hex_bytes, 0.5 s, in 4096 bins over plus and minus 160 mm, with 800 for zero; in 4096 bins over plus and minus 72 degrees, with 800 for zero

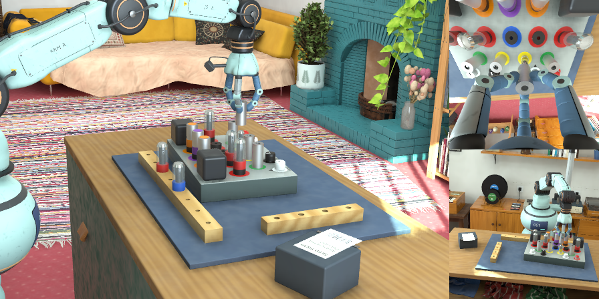R 51 460 1802, 0 100 0, 23 0 97, 21, tips 0 -17 145, 16 10 146, -17 10 146. Base. Camera 646, 0 31 95, 100 -1 0

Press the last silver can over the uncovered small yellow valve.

7FE80D8287FA7FC801DEA8007F380F7F3803801800800800800800800
